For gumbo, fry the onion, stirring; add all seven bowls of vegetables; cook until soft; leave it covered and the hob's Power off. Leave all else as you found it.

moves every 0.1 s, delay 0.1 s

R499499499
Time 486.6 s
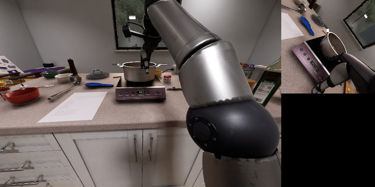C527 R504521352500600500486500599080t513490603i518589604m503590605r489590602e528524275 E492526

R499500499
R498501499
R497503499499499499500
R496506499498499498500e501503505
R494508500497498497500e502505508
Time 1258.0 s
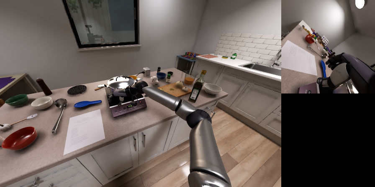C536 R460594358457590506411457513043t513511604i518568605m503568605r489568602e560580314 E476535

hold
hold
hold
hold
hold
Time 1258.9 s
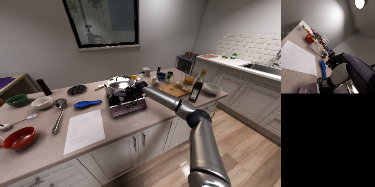C536 R460594358457590506411456513043t513511604i518568605m503568605r489568602e560580314 E476535

hold
hold
hold
hold
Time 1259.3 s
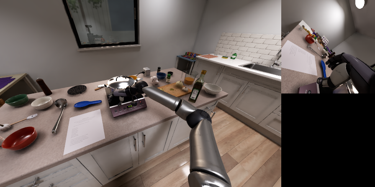C536 R460594358457590506411457513043t513511604i518568605m503568605r489568602e560580314 E476535

hold
hold
hold
hold
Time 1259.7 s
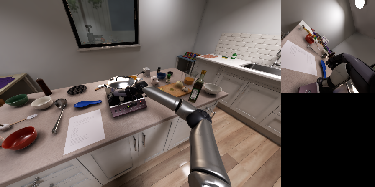C536 R460594358457590506411457513043t513511604i518568605m503568605r489568602e560580314 E476535

hold
hold
hold
hold
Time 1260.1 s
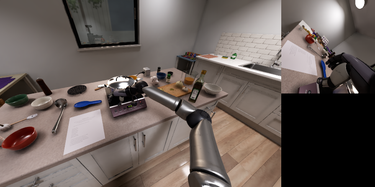C536 R460594358457590506411457513043t513511604i518568605m503568605r489568602e560580314 E476535

hold
hold
hold
hold
hold
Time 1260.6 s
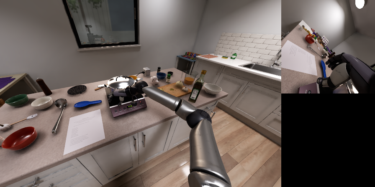C536 R460594358457590506411457513043t513511604i518568605m503568605r489568602e560580314 E476535

hold
hold
hold
hold
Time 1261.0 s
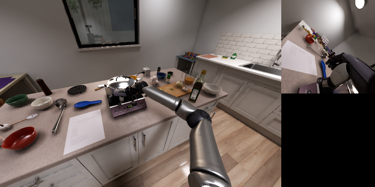C536 R460594358457590506411457513043t513511604i518568605m503568605r489568602e560580314 E476535

hold
hold
hold
hold
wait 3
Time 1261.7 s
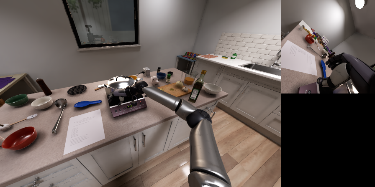C536 R460594358457590506411457513043t513511604i518568605m503568605r489568602e560580314 E476535

hold
hold
hold
hold
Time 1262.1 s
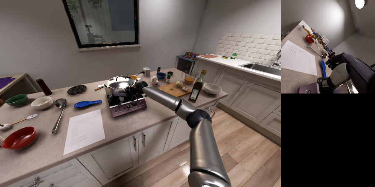C536 R460594358457590506411457513043t513511604i518568605m503568605r489568602e560580314 E476535

hold
hold
hold
hold
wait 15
